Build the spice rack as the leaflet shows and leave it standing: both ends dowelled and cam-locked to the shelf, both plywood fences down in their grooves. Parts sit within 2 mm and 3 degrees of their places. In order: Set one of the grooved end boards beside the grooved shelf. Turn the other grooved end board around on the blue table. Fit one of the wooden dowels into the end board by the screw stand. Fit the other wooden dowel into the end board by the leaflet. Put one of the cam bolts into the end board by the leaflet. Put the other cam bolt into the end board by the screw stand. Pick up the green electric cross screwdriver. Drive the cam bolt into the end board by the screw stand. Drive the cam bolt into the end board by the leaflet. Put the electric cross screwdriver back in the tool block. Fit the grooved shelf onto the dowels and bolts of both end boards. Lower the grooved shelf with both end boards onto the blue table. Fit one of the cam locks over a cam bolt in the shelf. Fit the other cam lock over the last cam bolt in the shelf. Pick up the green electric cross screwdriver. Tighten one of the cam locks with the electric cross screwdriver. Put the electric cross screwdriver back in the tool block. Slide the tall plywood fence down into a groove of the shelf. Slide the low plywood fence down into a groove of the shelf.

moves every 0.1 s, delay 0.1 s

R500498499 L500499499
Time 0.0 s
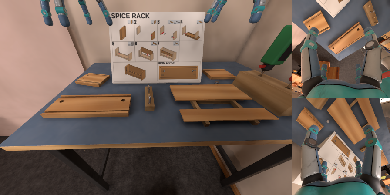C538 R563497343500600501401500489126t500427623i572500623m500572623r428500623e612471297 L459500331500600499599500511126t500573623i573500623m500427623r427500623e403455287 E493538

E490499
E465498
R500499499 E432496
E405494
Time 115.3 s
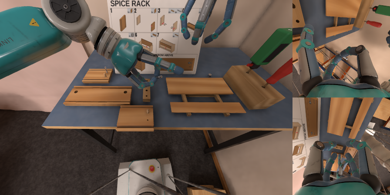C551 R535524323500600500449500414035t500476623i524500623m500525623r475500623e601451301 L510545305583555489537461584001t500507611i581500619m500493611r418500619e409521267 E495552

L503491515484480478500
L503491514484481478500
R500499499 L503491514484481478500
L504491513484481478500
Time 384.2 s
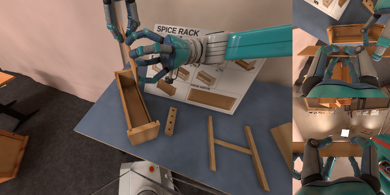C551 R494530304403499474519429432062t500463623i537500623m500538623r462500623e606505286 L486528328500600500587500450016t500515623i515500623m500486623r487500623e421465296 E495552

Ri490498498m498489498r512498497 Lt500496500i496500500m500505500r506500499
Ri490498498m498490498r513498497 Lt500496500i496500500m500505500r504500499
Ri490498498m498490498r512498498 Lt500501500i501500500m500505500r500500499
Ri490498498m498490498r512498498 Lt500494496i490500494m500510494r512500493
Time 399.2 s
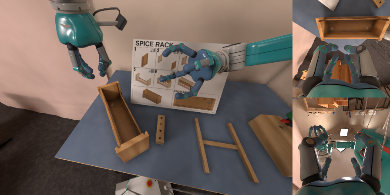C544 R513532302412499452534429438086t500451623i550500623m500550623r450500623e617498298 L462538309494600501596506474024t500518623i519500623m500481623r481500623e403469273 E482545

E417455
hold
hold
hold
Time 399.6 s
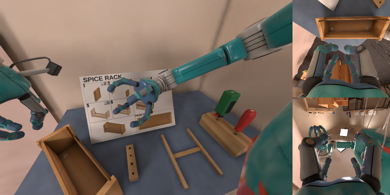C532 R485536299437499422555429456086t500451623i550500623m500550623r450500623e583503335 L435542286494600499599506513024t500518623i519500623m500481623r481500623e395473230 E460533

hold
hold
hold
hold
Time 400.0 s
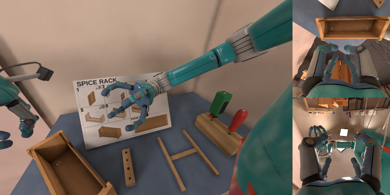C532 R483537298439499421556429458086t500451623i550500623m500550623r450500623e580503337 L434542284494600499599506516024t500518623i519500623m500481623r481500623e395473227 E458532

hold
hold
hold
hold
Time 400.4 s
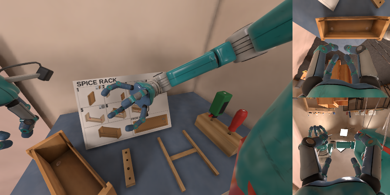C532 R483537298439499421556429458086t500451623i550500623m500550623r450500623e580503337 L434542284494600499599506516024t500518623i519500623m500481623r481500623e395473227 E458532

hold
hold
hold
hold
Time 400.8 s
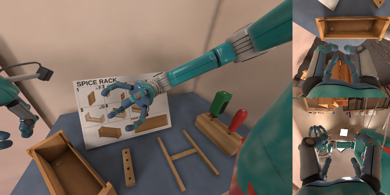C532 R483537298439499421556429458086t500451623i550500623m500550623r450500623e580503337 L434542284494600499599506516024t500518623i519500623m500481623r481500623e395473227 E458532

done
